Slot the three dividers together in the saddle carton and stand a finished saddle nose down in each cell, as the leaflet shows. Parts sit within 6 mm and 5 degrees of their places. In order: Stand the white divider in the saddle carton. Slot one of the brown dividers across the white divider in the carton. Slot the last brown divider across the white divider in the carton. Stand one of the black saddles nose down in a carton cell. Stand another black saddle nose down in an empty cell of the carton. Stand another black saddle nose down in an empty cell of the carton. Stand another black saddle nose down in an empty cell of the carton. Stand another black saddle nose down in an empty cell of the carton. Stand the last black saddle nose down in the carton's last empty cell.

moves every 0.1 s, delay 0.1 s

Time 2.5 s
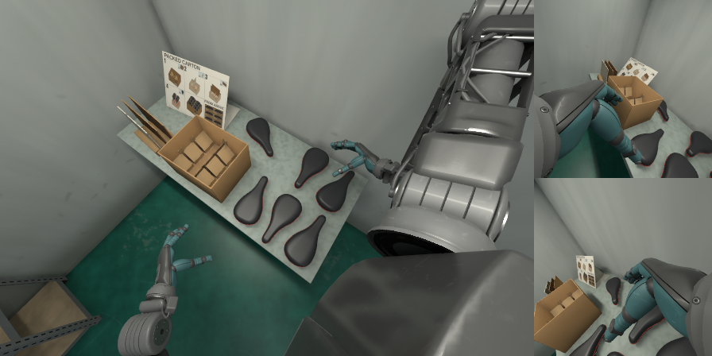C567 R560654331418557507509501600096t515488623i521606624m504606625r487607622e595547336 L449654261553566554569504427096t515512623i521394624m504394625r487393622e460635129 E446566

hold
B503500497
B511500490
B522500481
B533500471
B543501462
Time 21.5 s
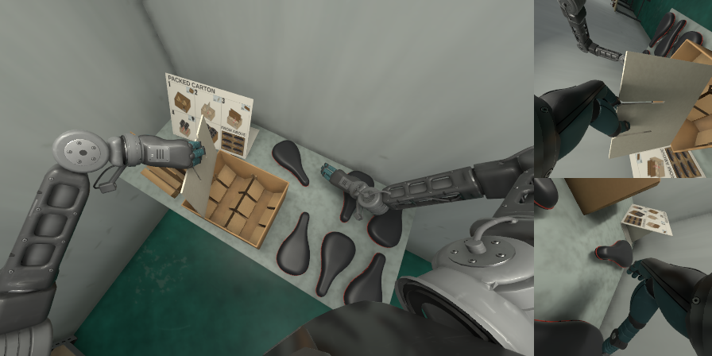C568 R574691326531579553413500550096t515474615i521620615m504620617r487621613e633578284 L456613311523578558405506530000t515462624i520446625m502448627r490460566e394597214 E470568

L537509490498516500500e514506518
L528507493499512500500e511504514
L518504495499508499500
L508503497499504500500
L503501499500502500500
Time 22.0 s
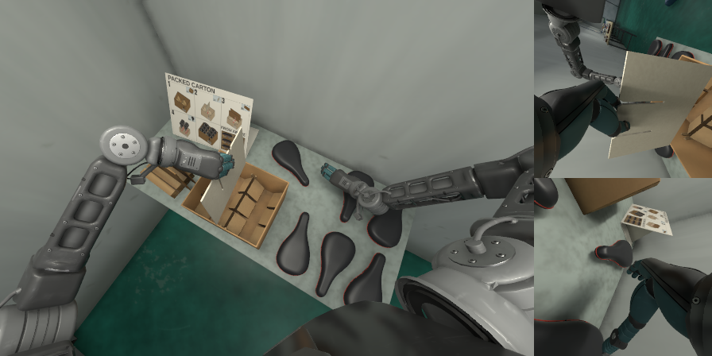C568 R574691326531579553413500550096t515474615i521620615m504620617r487621613e633578283 L471617306536580549414507550000t515462624i520446625m502448627r490460566e399598220 E470568

L501500500
hold
hold
hold
L500502500500502500500
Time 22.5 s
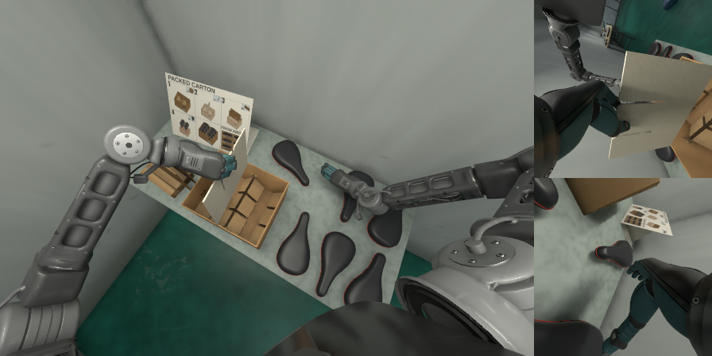C568 R574691326531579553413500550096t515474615i521620615m504620617r487621613e633578284 L472617306536579549414507551000t515462624i520446625m502448627r490460566e399598220 E470568

L500505500501504499500
L501508499502506499500
L501509499502508499500
L501507499501507499500
L501507499501505499500
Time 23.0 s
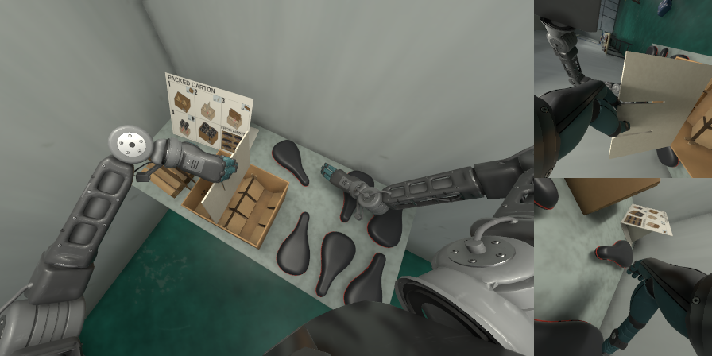C568 R574691326531579553413500550096t515474615i521620615m504620617r487621613e633578284 L472620306543578547421507560000t515462624i520446625m502448627r490460566e401600221 E470568

L501509499
L500513500500501500500
L500513501
L500511501
L500508501501500500500
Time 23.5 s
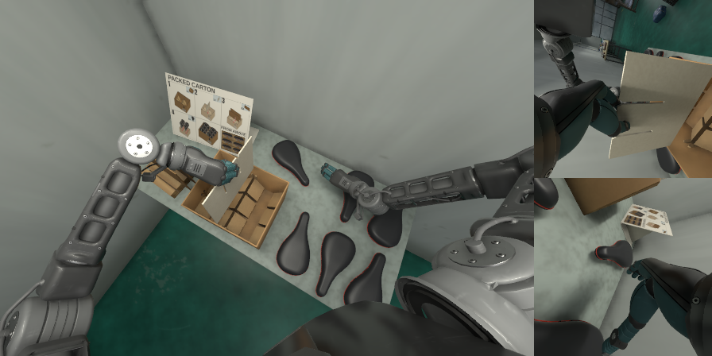C568 R574691326531579553413500550096t515474615i521620615m504620617r487621613e633578284 L473626306544577546422507562000t515462624i520446625m502448627r490460566e402603221 E470568

L500506500502500499500
L499505498503500499500
L498505496503500498500
L497506494503500498500
L497508494503500498500
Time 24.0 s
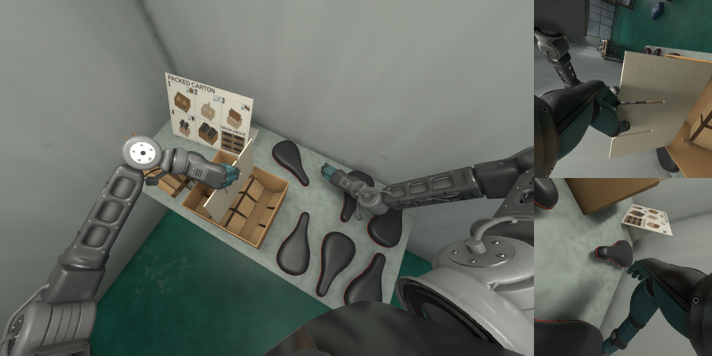C568 R574691326531579553413500550096t515474615i521620615m504620617r487621613e633578284 L472629304546574550422506563000t515462624i520446625m502448627r490460566e401605217 E470568

L497510495503500499500
L498512497502500499500
L499515499e500503496
L500517500
L500515500
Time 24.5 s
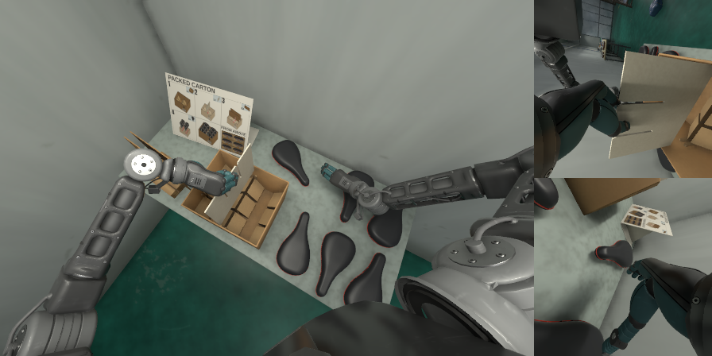C568 R574691326531579553413500550096t515474615i521620615m504620617r487621613e633578284 L471635303547572552422506563000t515462624i520446625m502448627r490460566e401608214 E470568

L500511499
L500506500
L500503500
hold
L500500500
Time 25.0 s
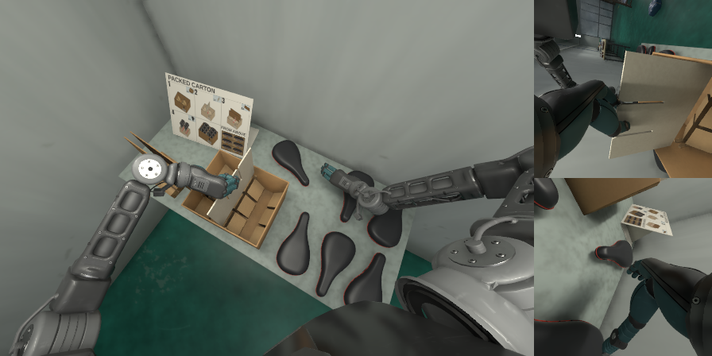C568 R574691326531579553413500550096t515474615i521620615m504620617r487621613e633578284 L471640303547571552422506563000t515462624i520446625m502448627r490460566e402609213 E470568

hold
hold
L499503500
L499506500501500500500
L499511499
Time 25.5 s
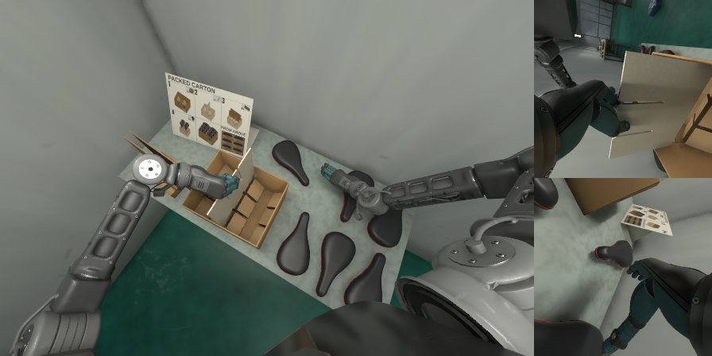C568 R574691326531579553413500550096t515474615i521620615m504620617r487621613e633578284 L471640303547571552422505563000t515462624i520446625m502448627r490460566e402610213 E470568

L499515499
L499519500
L500521500
L501521500
L501522499
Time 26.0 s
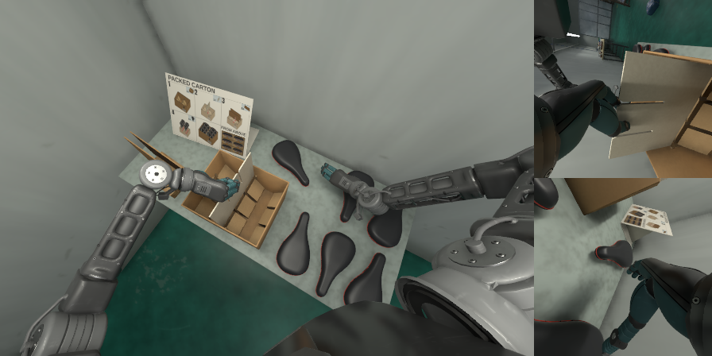C568 R574691326531579553413500550096t515474615i521620615m504620617r487621613e633578284 L471649303547571552422505563000t515462624i520446625m502448627r490460566e404613212 E470568

L500524500
L500526500e505506499
L501528500e506506500
L500529500e507507500
L500529500e509508500
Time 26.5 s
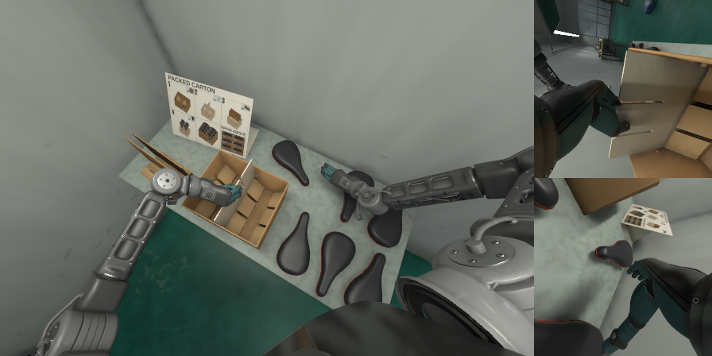C568 R574691326531579553413500550096t515474615i521620615m504620617r487621613e633578284 L471663303547571552422505563000t515462624i520446625m502448627r490460566e408617211 E470568

L500528500e509507500
L500524500e508506501
L500519500e506505501
L500513500e504503501
L500507500
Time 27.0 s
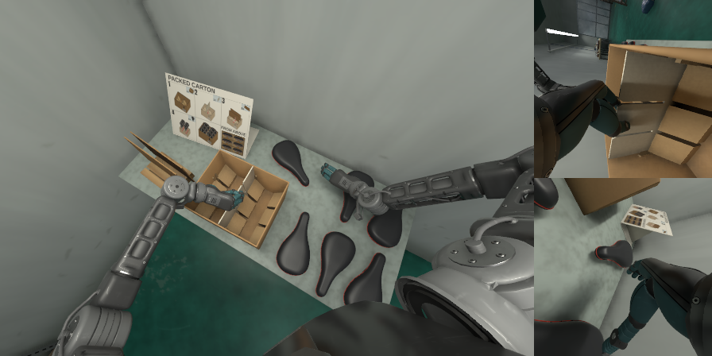C568 R574691326531579553413500550096t515474615i521620615m504620617r487621613e633578284 L471676303547571552422505563000t515462624i520446625m502448627r490460566e412620212 E470568

L500504500
hold
L500501500
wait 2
L500501500t499499500i501500500m500502499
Lt500499500i501500500m500501500
L499497498t500501500i500499500m500499500
L498492496t500503500i499497500m499497500
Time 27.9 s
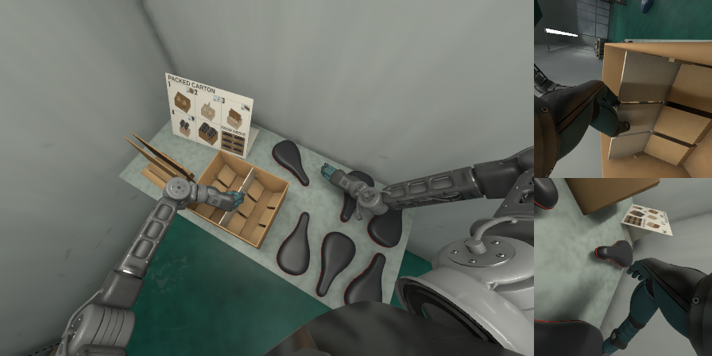C568 R574691326531579553413500550096t515474615i521620615m504620617r487621613e633578284 L471677303547571552422505563001t514463624i521445625m502448627r490460566e412620212 E470568

L496484492t500505500i499495500m499495500
L494477489t500508500i501492500m501489499
L491475489500499499500t500505500i502494500m503491499
L489475492500497499500i503496500
L485478498500493500500m503498499
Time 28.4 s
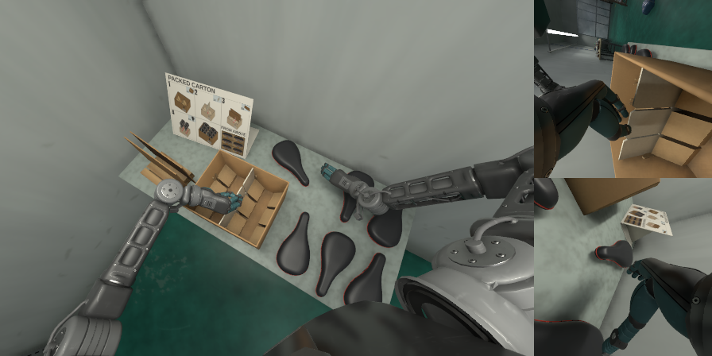C568 R574691326531579553413500550096t515474615i521620615m504620617r487621613e633578284 L468667298547571553422505562018t514470624i522437625m503437626r490460566e405618205 E470568

L480480506500488500500
L475484513500484499500e488492489
L473486517499482499500m501500500
L472487519499481500500
L473488519500481500500
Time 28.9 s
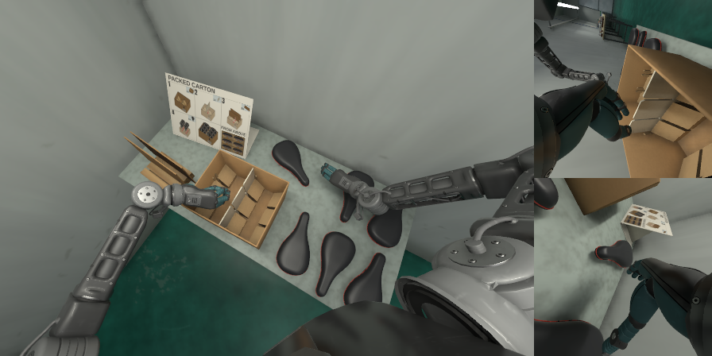C568 R574691326531579553413500550096t515474615i521620615m504620617r487621613e633578284 L455658304532571562408506540019t514470624i523436625m506436625r490460566e399614200 E470568

L473490519500481500500
L472493519500481500500
L472494519500481499500
L473495519500480499500
L473496519499480500500e495494501
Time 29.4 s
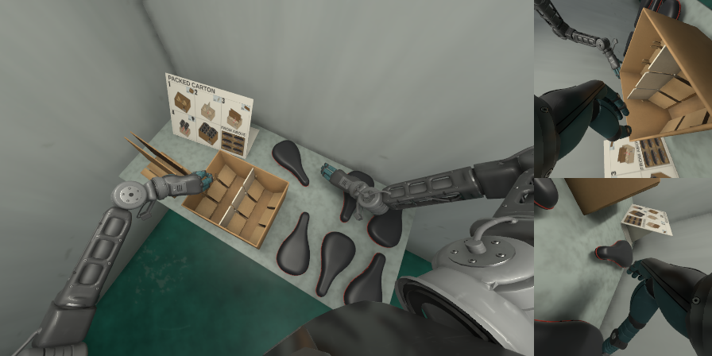C568 R574691326531579553413500550096t515474615i521620615m504620617r487621613e633578284 L438653315507572569400507502019t514470624i523436625m506436625r490460566e397612198 E470568

L473498520499481500500e495493503
L472500520500481500500
L473502520500481500500
L473503520500481500500
L473503520500481500500
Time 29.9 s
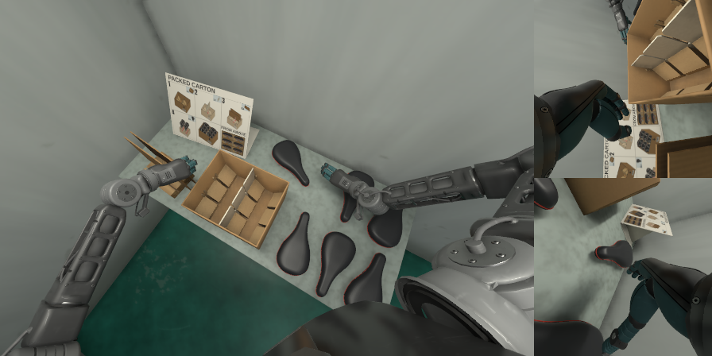C568 R574691326531579553413500550096t515474615i521620615m504620617r487621613e633578283 L424653325485573567405507471019t514470624i523436625m506436625r490460566e396610200 E470568

L473505520499481500500
L473507520499480500500
L473509521500480500500
L473510521500481500500
L474511520499482500500
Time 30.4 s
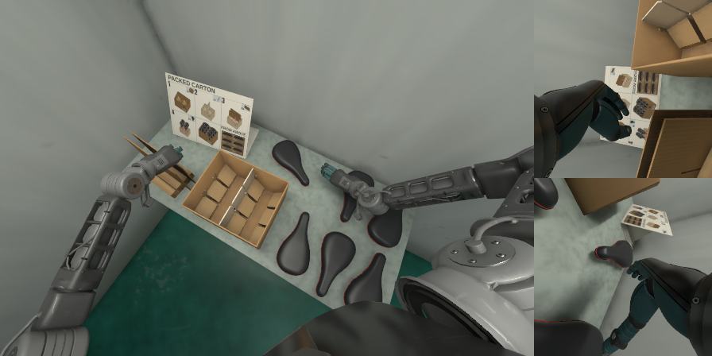C568 R574691326531579553413500550096t515474615i521620615m504620617r487621613e633578284 L409657336463574557421507439019t514470624i523436625m506436625r490460566e400611208 E470568

L476510518499483500500
L482508513500487500500
L489506508500492500500
L494503504500496500500
L497501502500498500500
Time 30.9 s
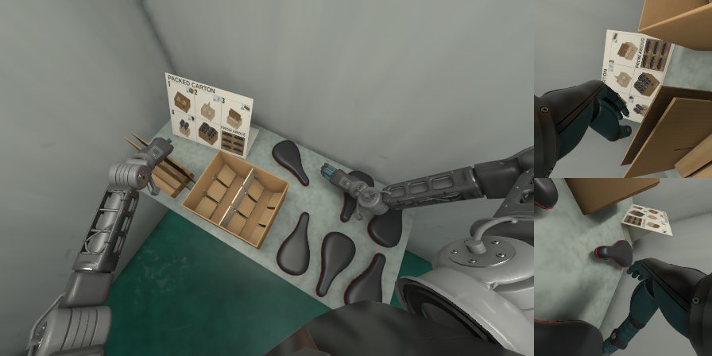C568 R574691326531579553413500550096t515474615i521620615m504620617r487621613e633578283 L399661342452574546437507423019t514470624i523436625m506436625r490460566e406613214 E470568

hold
hold
hold
hold
L500503503
L500507505
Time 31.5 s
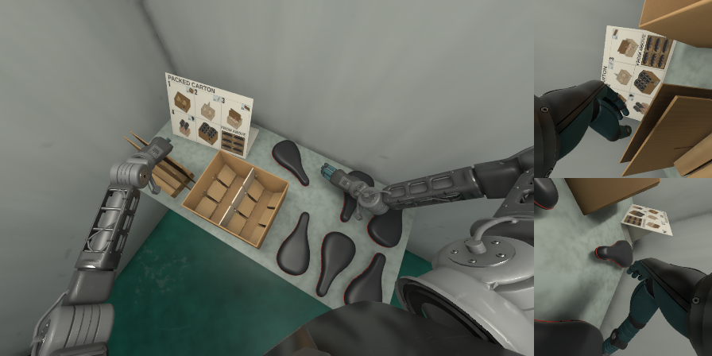C568 R574691326531579553413500550096t515474615i521620615m504620617r487621613e633578284 L398662343451574546438507422019t514470624i523436625m506436625r490460566e406613215 E470568

L499512509
L498516512501500501500
L497518513
L496518511
L494518508t501500500
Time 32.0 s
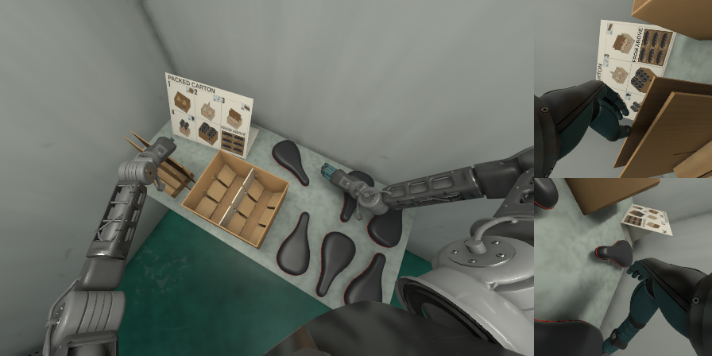C568 R574691326531579554413500550096t515474615i521620615m504620617r487621613e633578284 L397669349450573547437507422018t512469624i523436625m506436625r490460566e411612223 E470568

L492522505
L492525503t508501501
R501500500 L492527501t514501502
L494527497t516502504
L496527493t523504505
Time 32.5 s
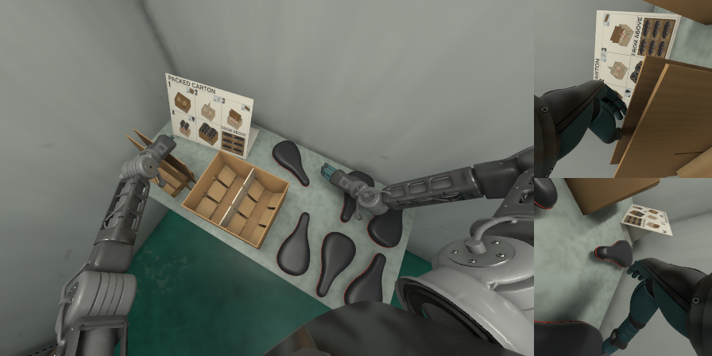C568 R574691326531579554413500550096t515474615i521620615m504620617r487621613e633578283 L394673355449571548437508422013t495464619i523436625m506436625r490460566e418608231 E470568

L497525489t527507506
Lt532512508
Lt533516508
Lt519507502
hold
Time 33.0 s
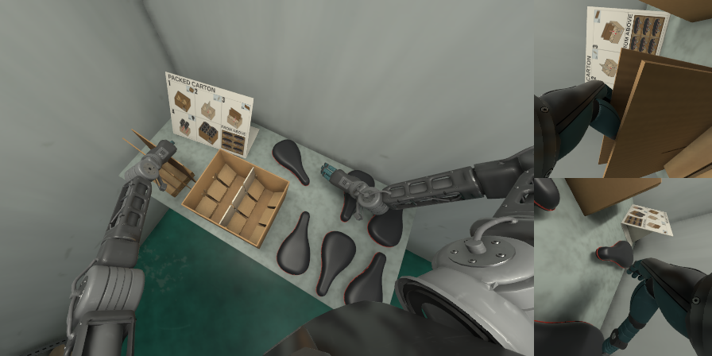C568 R573691328531579553414500550096t515474615i521620615m504620617r487621613e632578286 L392679354450573546437506422023t526475626i523436625m506436625r490460566e419609235 E470568

Lt500497499i498507500m498507500
Lt497482498m498509500
Lt496479498i498507500m498508500
Li499505500
Lt499489498
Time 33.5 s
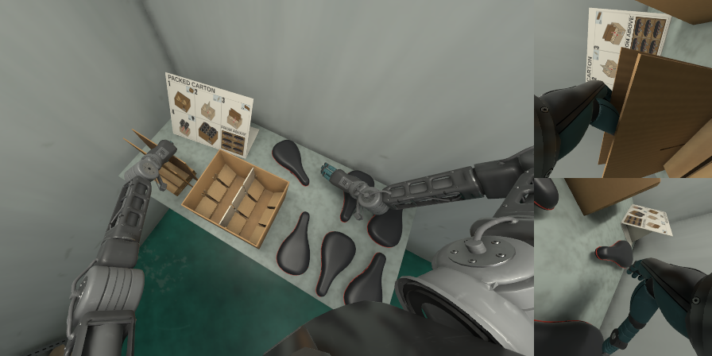C568 R574691326531579553413500550096t515474615i521620615m504620617r487621613e633578284 L393679352450573546438507422002t525461625i521444626m504444626r490460566e420609232 E470568

Lm500502500
Lt500494498i500503499m500503499
Li500505498m501504498
Li500506498m501505497
Li499506498m501505497
Li499507497m500505497
hold
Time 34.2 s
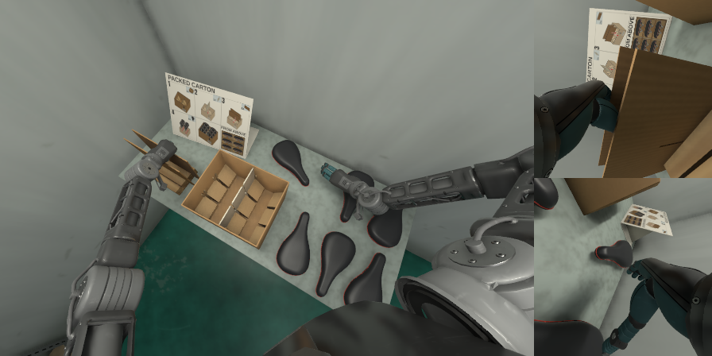C568 R574691326531579553413500550096t515474615i521620615m504620617r487621613e633578284 L393679352450573546437507422000t525461625i521446625m504446625r490460566e420609232 E470568

hold
L497497500500500501500
L495492500500499502500
L496484500
L498476499
L499466500
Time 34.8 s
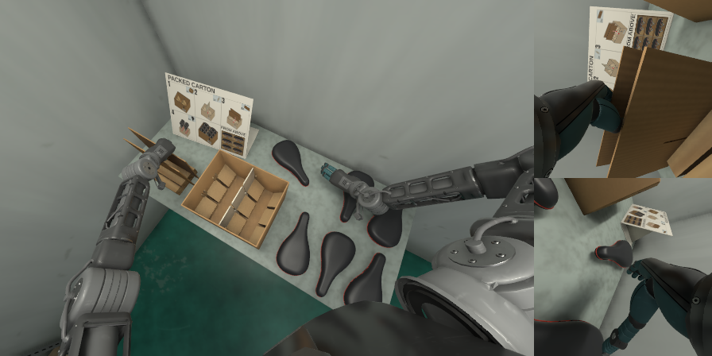C568 R574691326531579553413500550096t515474615i521620615m504620617r487621613e633578284 L392675352449573546438505422000t525461625i521447625m504447624r490460566e415608229 E470568

L500459500
L501452501e479488488
L500448500i500498501m500496502
L500445500
L501446499i501499501
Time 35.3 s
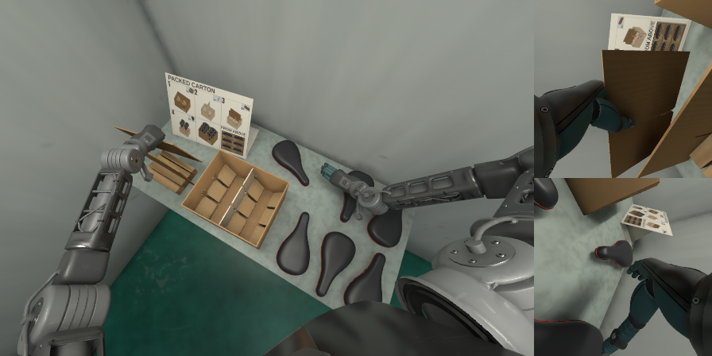C568 R574691326531579553413500550096t515474615i521620615m504620617r487621613e633578284 L392651352449573546438506422000t526460625i521445625m504448624r490460566e404602223 E470568

L504449497
L509453493i500504500
L519461486500499500500i499507499
L529470479
L537479474500498501500
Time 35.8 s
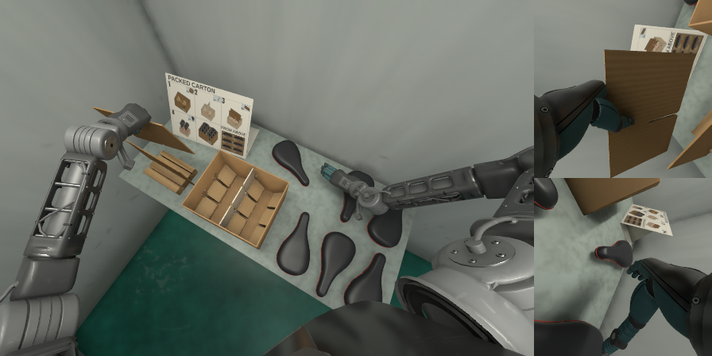C568 R574691326531579553413500550096t515474615i521620615m504620617r487621613e633578284 L398626347448572545439506421000t526459624i521444627m504445625r490460566e398598218 E470568

L541481471501498501500
L543483470501498501500
L542485469
L543488469500499501500
L544490469500498501500e500505494
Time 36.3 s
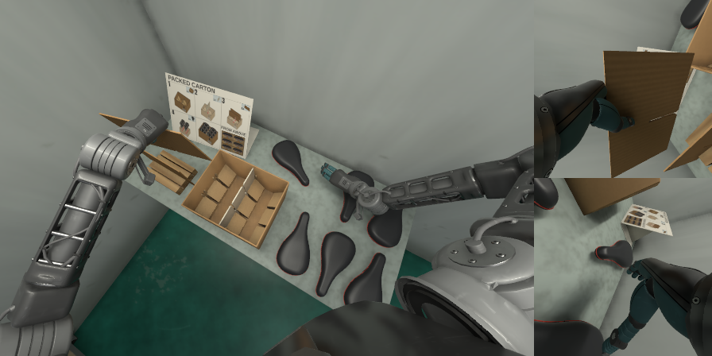C568 R574691326531579553413500550096t515474615i521620615m504620617r487621613e633578284 L419617331446571545441506420000t526459625i521445627m504445625r490460566e396603211 E470568

L545492468500498500500
L544493468501498500500
L544497468501498501500
L545499468500498501500
L545501468500498501500
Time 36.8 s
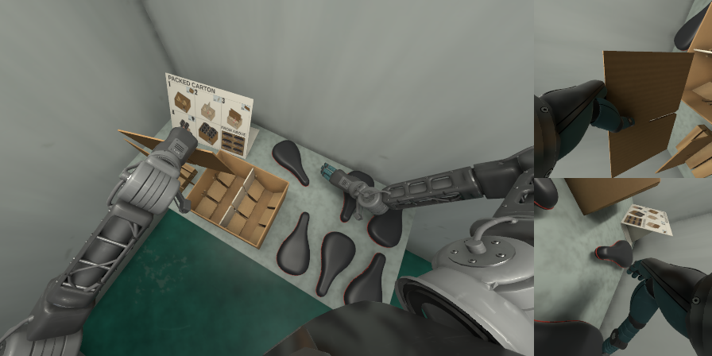C568 R574691326531579553413500550096t515474615i521620615m504620617r487621613e633578284 L442613314443570544444506418000t526459625i521445627m504445625r490460566e399608210 E470568

L545502469
L544505468500498501500
L544507468500498501500
L542509470e521513512
L538509473500499501500e520511512
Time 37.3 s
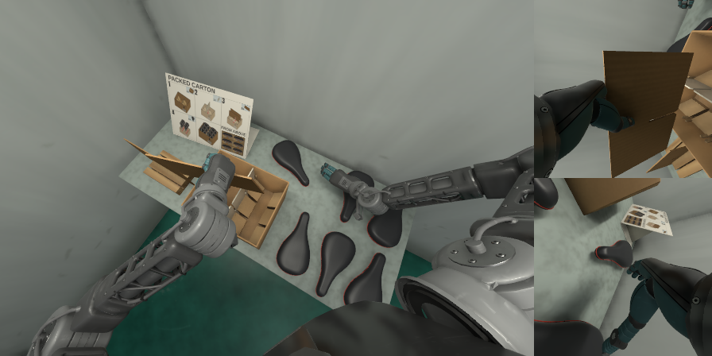C568 R574691326531579553413500550096t515474615i521620615m504620617r487621613e633578284 L466615297441569543446506416000t526459625i521445627m504445625r490460566e409616215 E470568

L528506479
L519504487500499500500
L509503494
L503502498
hold
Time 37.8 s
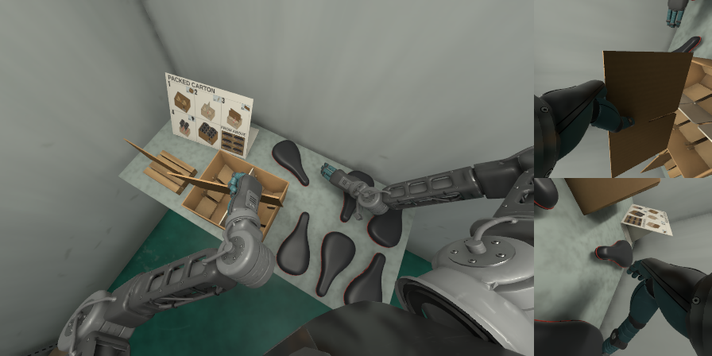C568 R574691326531579553413500550096t515474615i521620615m504620617r487621613e633578284 L477618289440568542447506415000t526459625i521445627m504445625r490460566e414618218 E470568

hold
L498502499499503503500
L495504498498507507500
L493506498498510511500
L492508498498512512500
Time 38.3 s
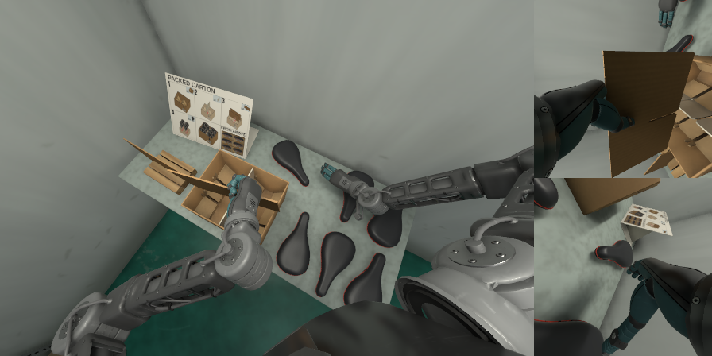C568 R574691326531579553413500550096t515474615i521620615m504620617r487621613e633578284 L475619288438563546440499420000t526459625i521445627m504445625r490460566e411616216 E470568

L493507497498511510500
L494505498498508508500
L497503499498504505500
L498501500499502502500
hold
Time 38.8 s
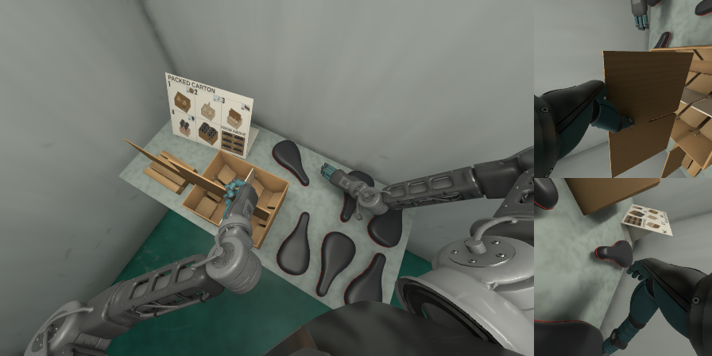C568 R574691326531579553413500550096t515474615i521620615m504620617r487621613e633578284 L472622288436557552431489428000t526459625i521445627m504445625r490460566e406613214 E470568

hold
hold
hold
L501503500
L500507501
